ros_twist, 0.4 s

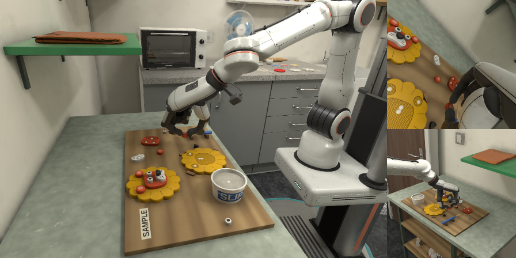R 608 92 55, -1 -27 -96, 99 -13 3, 3, tips 25 48 155, 26 83 157, 9 62 96, -14 59 85, -30 57 77. Base. Camera 664 759 391, -11 -90 -43, -99 11 4

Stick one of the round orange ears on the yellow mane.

twist: {linear: {x: -0.028, y: 0.208, z: -0.002}, angular: {x: 0.00, y: 0.00, z: 0.64}}
gripper: {position: 0.000}
thumb: {thumb_x: -0.001, thumb_y: 0.003, thumb_z: -0.001}
index: {index_x: -0.001, index_y: -0.003, index_z: -0.001}
middle: {middle_x: 0.000, middle_y: 0.003, middle_z: -0.009}
ring: {ring_x: 0.001, ring_y: 0.002, ring_z: -0.009}
little: {little_x: -0.002, little_y: 0.004, little_z: -0.009}
cmd_vel: {linear: {x: 0.000, y: 0.000}, angular: {z: 0.000}}
